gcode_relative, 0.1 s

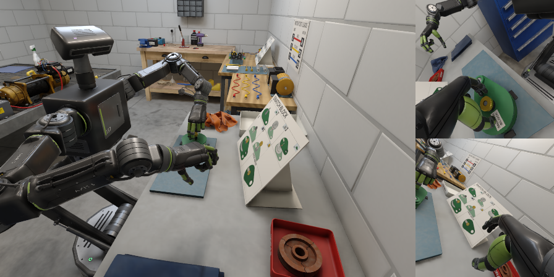R 521 -276 183, 32 31 -89, 62 65 45, 70, tips 15 5 125, 24 89 125, 6 89 125, -10 40 66, -21 39 59. L 415 129 74, -1 1 -100, 7 100 1, 56, tips 15 -12 125, 23 -82 126, 7 -82 126, -10 -40 66, -21 -39 59. Base. Camera 609 -768 575, -12 86 -50, 99 15 2

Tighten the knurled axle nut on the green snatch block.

T1 G91 G1 X0.0 Y0.0 Z0.0 A0.0 B0.0 C0.0 S69.9
T2 G91 G1 X0.2 Y-0.4 Z0.7 A0.2 B-0.2 C8.9 S55.5
